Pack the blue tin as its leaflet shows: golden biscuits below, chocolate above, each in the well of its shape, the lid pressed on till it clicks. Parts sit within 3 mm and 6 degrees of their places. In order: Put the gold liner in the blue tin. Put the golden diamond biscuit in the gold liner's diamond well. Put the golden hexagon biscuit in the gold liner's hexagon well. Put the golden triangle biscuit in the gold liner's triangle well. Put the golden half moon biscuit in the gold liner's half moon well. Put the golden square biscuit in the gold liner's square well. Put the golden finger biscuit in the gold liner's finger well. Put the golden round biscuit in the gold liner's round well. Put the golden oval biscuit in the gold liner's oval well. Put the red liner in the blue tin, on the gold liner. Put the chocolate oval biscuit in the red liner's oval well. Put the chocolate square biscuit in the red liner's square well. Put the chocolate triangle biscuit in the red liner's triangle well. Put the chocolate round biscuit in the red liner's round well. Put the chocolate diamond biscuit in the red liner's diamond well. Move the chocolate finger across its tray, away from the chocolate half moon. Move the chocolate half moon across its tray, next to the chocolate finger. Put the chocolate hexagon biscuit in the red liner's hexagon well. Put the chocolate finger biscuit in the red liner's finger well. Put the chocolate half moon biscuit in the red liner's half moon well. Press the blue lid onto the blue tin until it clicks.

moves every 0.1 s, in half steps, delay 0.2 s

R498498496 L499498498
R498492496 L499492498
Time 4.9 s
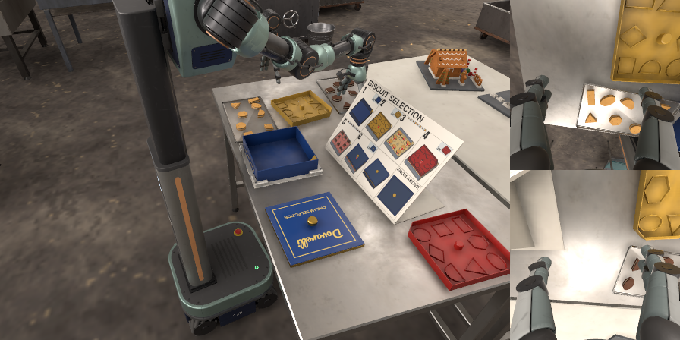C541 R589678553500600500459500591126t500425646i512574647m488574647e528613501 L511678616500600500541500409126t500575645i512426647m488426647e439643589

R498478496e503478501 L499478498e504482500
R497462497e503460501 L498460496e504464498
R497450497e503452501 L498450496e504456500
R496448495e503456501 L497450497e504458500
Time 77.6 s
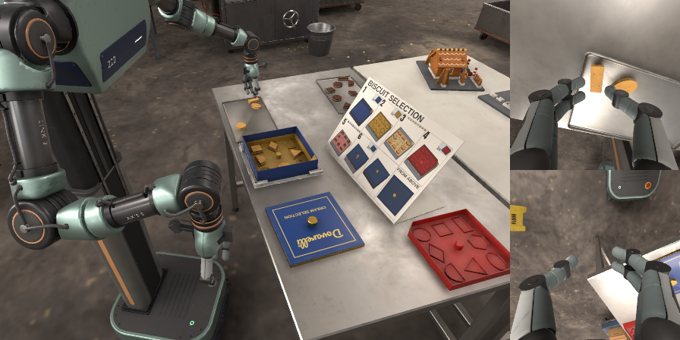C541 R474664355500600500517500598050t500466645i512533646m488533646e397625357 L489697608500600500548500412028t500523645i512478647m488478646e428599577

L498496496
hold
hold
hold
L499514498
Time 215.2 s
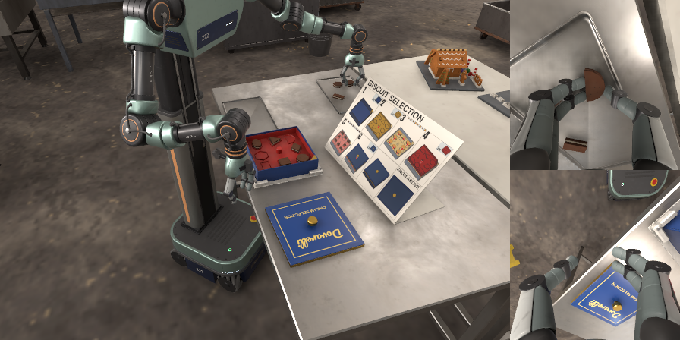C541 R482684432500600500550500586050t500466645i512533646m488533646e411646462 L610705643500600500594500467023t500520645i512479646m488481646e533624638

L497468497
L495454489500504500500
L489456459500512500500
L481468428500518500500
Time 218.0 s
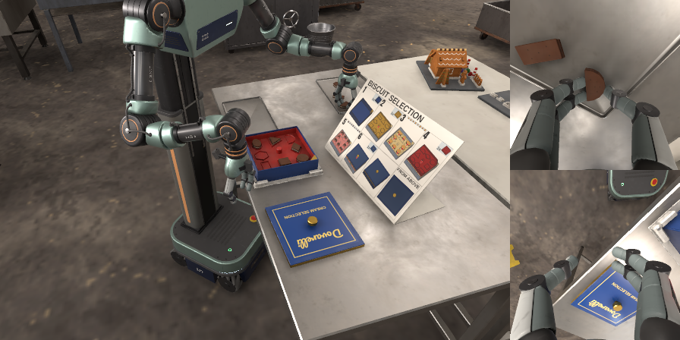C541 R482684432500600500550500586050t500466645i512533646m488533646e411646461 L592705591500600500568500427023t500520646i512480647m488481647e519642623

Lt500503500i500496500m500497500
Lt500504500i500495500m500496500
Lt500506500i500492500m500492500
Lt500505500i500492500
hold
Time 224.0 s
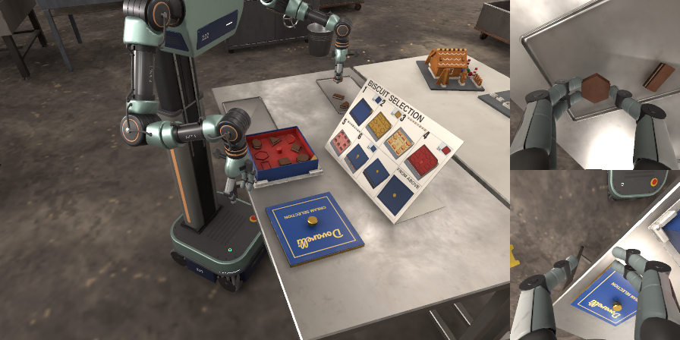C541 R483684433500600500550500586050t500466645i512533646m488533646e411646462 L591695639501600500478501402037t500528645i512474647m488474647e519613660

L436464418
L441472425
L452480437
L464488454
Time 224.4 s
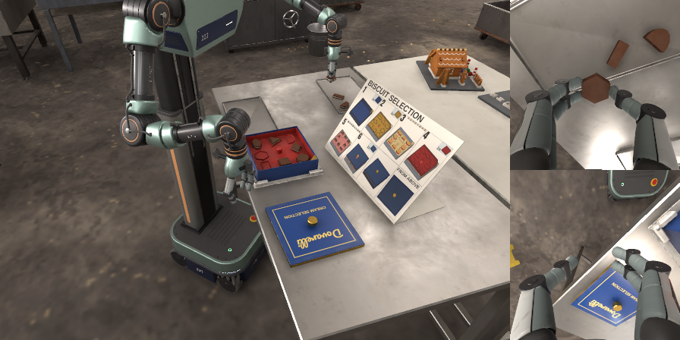C541 R482684432500600500550500586050t500466645i512533646m488533646e411646462 L579687622501600501478501402037t500528645i512474647m488474647e520598666

L478494472
L489496489
hold
hold
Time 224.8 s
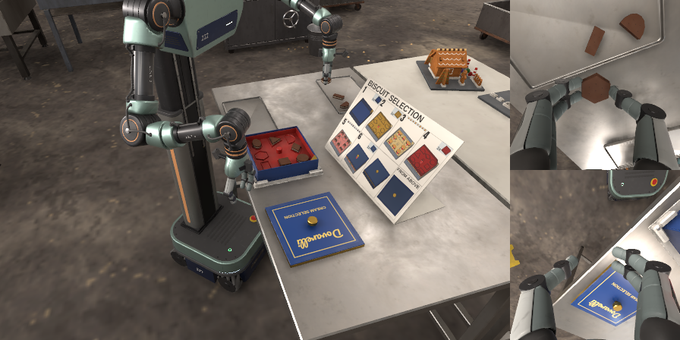C541 R482684432500600500550500586050t500466645i512533646m488533646e411646462 L573685614501600500478501402037t500528645i512474647m488474647e519600666

hold
R498494501 L498494501
R498480501e502482499 L498480501e500484500
R497464499e500464500 L498462501e499468498
R497454499e500454500 L496450502e502452499
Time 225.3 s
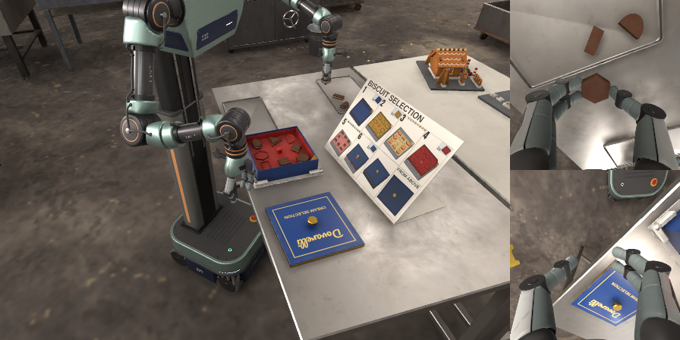C541 R482684433500600500550500586050t500466645i512533646m488533646e411646461 L573684614500600500478500402037t500528645i512474647m488474647e519599666

R496452502e502456499 L496450502e503450501
R498458501e501460502 L496458500e497466499
R497472499e501470502 L498472501e493484499
L498488501
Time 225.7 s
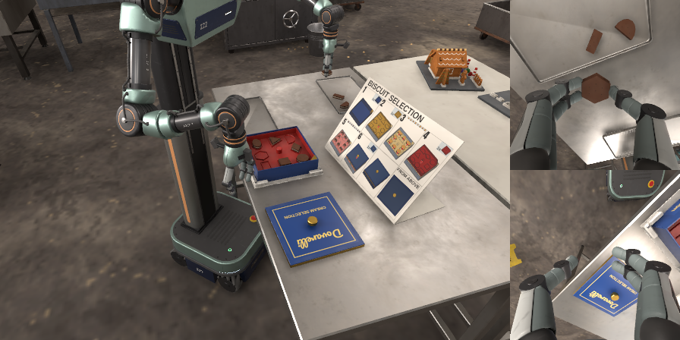C541 R482674433500600500550500586050t500466645i512533646m488533646e411637461 L573674614500600500478500402037t500528645i512474647m488474647e520590667

hold
hold
hold
hold
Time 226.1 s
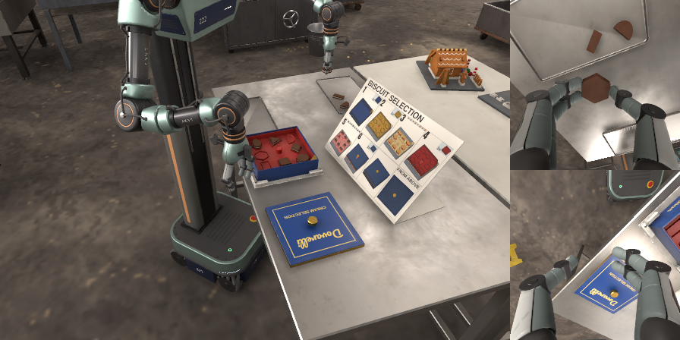C541 R482672432500600500550500586050t500466645i512533646m488533646e411633461 L573672614500600500478500402037t500528645i512474647m488474647e519587666

R498498501 B500499498
B497497490
B494494477
B491490463
B488487451
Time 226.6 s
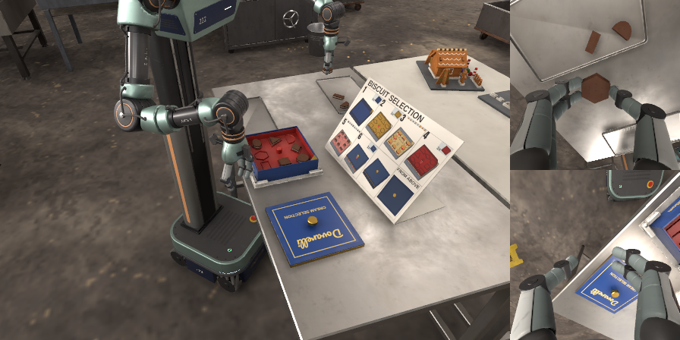C541 R481672432500600500551500586050t500466645i512533646m488533646e409633462 L573672612500600500477500403037t500528645i512474647m488474647e520587665

B484484439
B482483434
B481481428
B481482427
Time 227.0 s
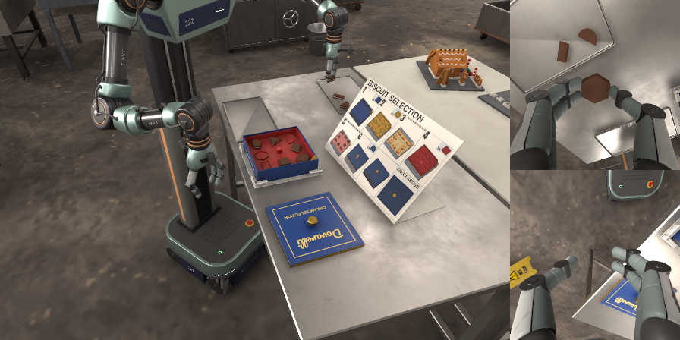C541 R455672425500600500563500578050t500466645i512533646m488533646e389633465 L572672590500600500464500407037t500528645i512474647m488474647e527587651

B481482426
B482482429
B484484437
B486486444
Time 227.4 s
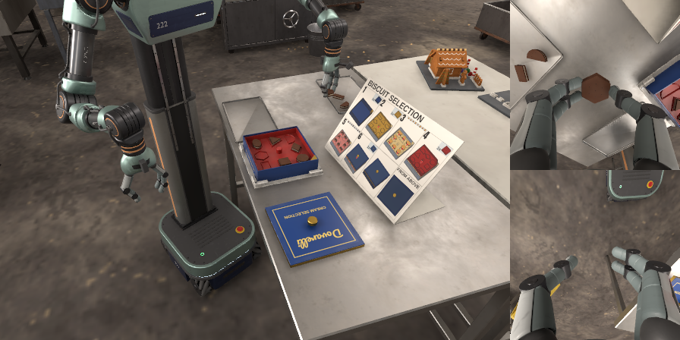C541 R414672422500600500579500562050t500466645i512533646m488533646e359633476 L565672558500600500444500417037t500528645i512474647m488474647e534587627

B489489456
B492491468
B496495483
hold
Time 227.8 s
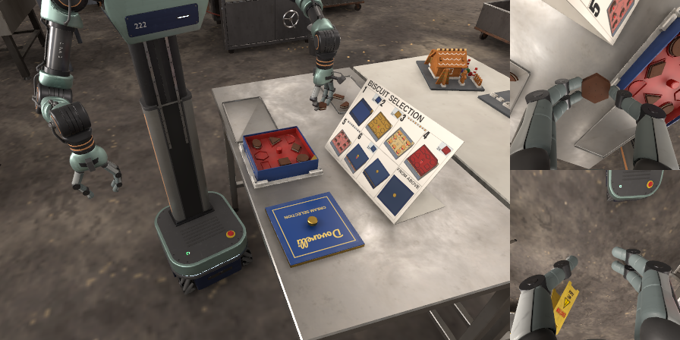C541 R383672426500600500588500548050t500466645i512533646m488533646e338633488 L554672534501600500431501428037t500528645i512474647m488474647e536587607

hold
hold
hold
hold
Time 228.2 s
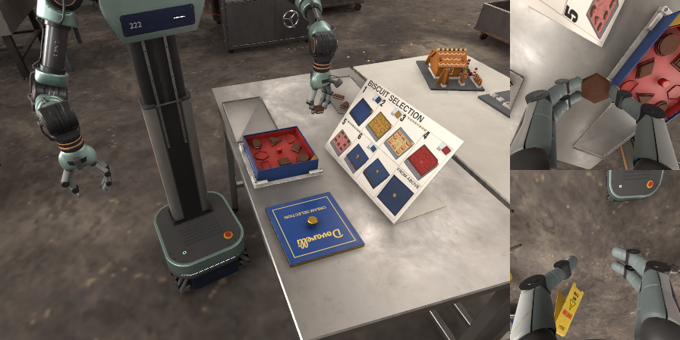C541 R378672428500600500589500545050t500466645i512533646m488533646e334633491 L552672530501600500428500430037t500528645i512474647m488474647e536587604

hold
hold
hold
hold
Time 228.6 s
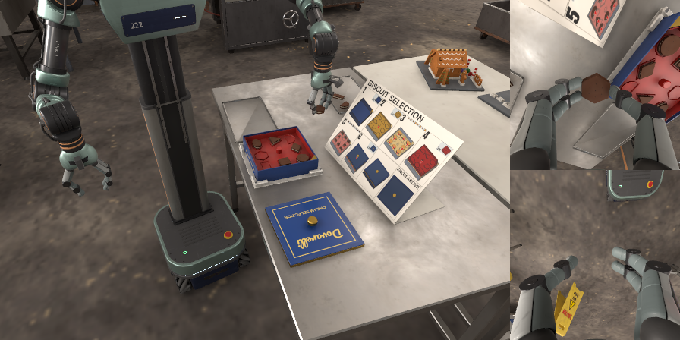C541 R378672428500600500589500545050t500466645i512533646m488533646e334633491 L553672530501600500429500430037t500528645i512474647m488474647e536587604

L478500489500494500500
L456502477500488500500
L435506464500484500500
L421510455500480500500
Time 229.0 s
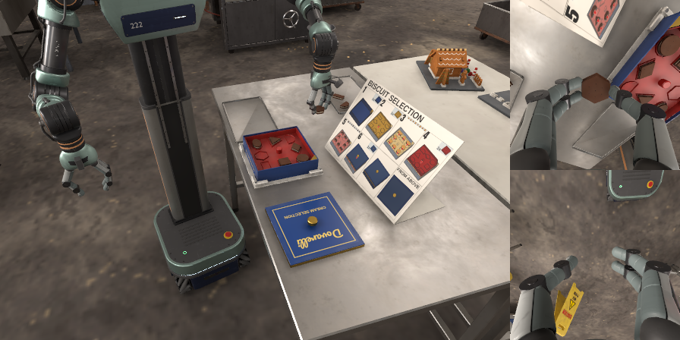C541 R378672428500600500589500545050t500466645i512533646m488533646e334633491 L551672529500600500430500429037t500528645i512474647m488474647e535590604

L414516449500476500500
L416520448500476500500
L414524449500476500500
L414526449500476500500
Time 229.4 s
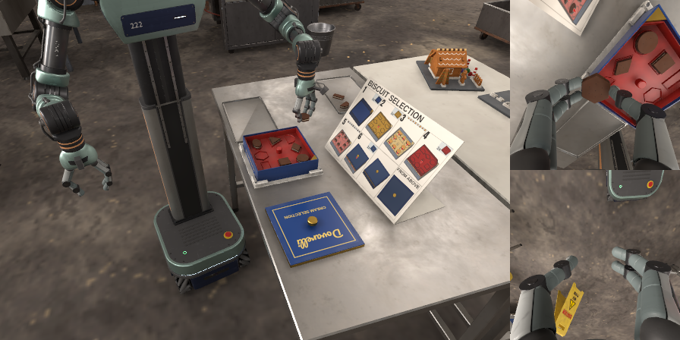C541 R378672428500600500589500545050t500466645i512533646m488533646e334633491 L536675520500600500441500419037t500528645i512474647m488474647e519617598

L412524450500476500500
L415522451500476500500
L420520453499478498500
L426520457501480497500
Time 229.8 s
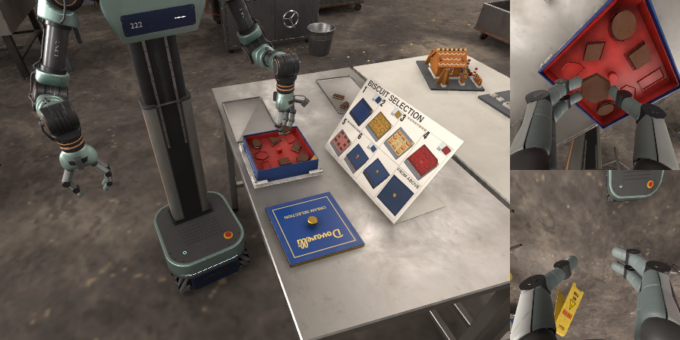C541 R378672427500600500589500545050t500466645i512533646m488533646e334633491 L517680509500600500457500410037t500528645i512474647m488474647e491637582

L438524465500484500500
L454530473500488500500
L476534488500492500500
L493530499
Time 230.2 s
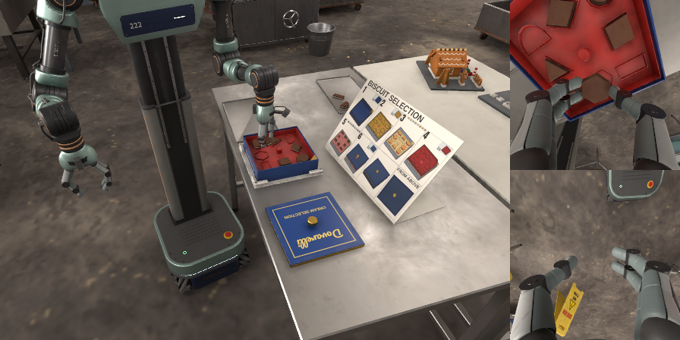C541 R378672427500600500589500545050t500466645i512533646m488533646e334633491 L501685499500600500471500404037t500528645i512474647m488474647e466642568

L502518504
hold
hold
hold
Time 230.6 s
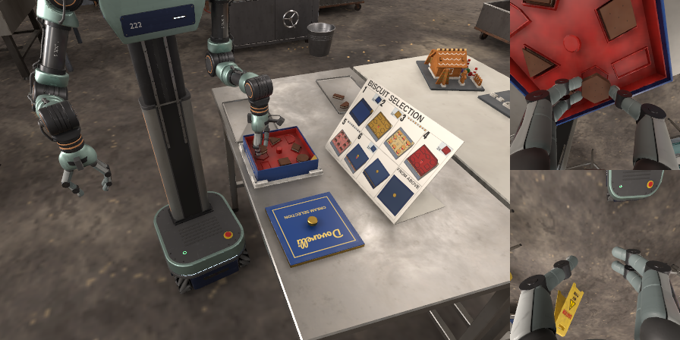C541 R378672427500600500589500545050t500466645i512533646m488533646e334633491 L498692497500600500474500403037t500528645i512474647m488474647e461642566

hold
hold
L502500504
hold
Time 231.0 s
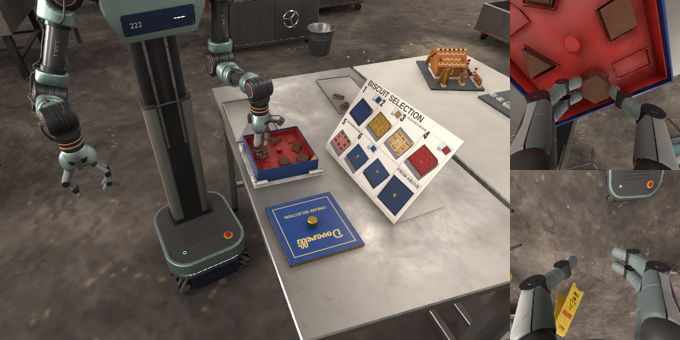C541 R378672427500600500589500545050t500466645i512533646m488533646e334633491 L498692497500600500474500403037t500528645i512474647m488474647e461642567

hold
hold
L501510502500498500500
L502522504500496500500
L500522504
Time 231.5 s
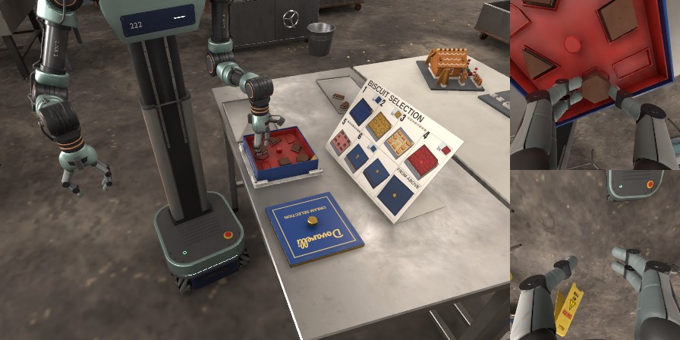C541 R378672427500600500589500545050t500466645i512533646m488533646e334633491 L499692497500600500474500403037t500528645i512474647m488474647e461642567

L499516503
L501510502
L501504502t500496500m500504499
Lt500499500i500501500m500501500
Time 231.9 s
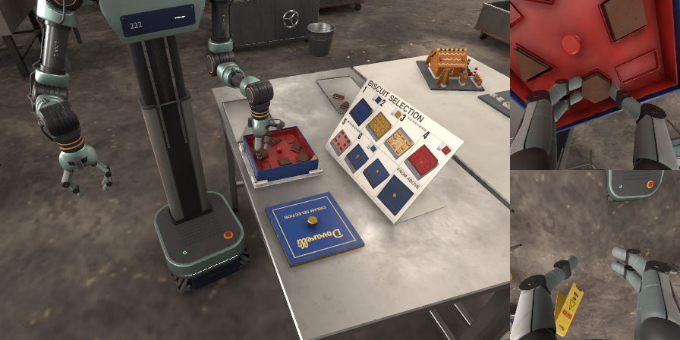C541 R378672427500600500589500545050t500466645i512533646m488533646e334633491 L499696497500600500476500403037t500528645i512474647m488474647e462642567

Lt500501500i500499500m500499500
Lt500502499i500497500m500497500
Lt500503500i500496500m500496500
Lt500503500i500496500m500496500
